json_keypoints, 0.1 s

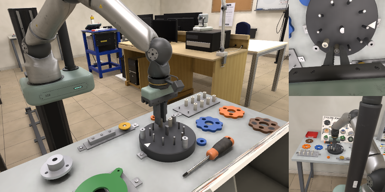R 625 232 58, 0 0 -100, 1 -100 0, 13. Base. Camera 1055 -118 389, -76 51 -40, 58 81 -6
{"arm": {"points": [624.5, 232.2, 177.9, 624.5, 248.5, 57.9, 624.6, 215.8, 58.0]}, "base": [0.0, 0.0, 0.000]}

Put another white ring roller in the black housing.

{"arm": {"points": [624.7, 232.5, 177.2, 624.5, 256.2, 57.1, 624.7, 208.4, 57.2]}, "base": [-0.1, 0.0, 0.000]}
